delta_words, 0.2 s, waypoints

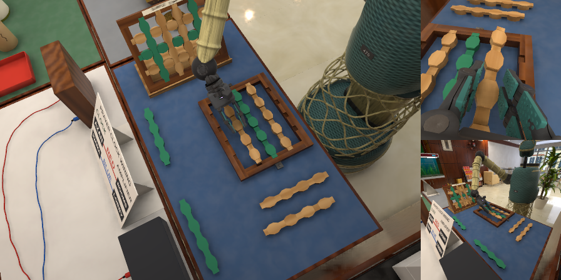R 24 967 484, 46 64 -62, -88 22 -42, 33. Camera 1036, -7 91 40, 100 7 0

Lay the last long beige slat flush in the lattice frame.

R down 5 tipaway 0 close 33
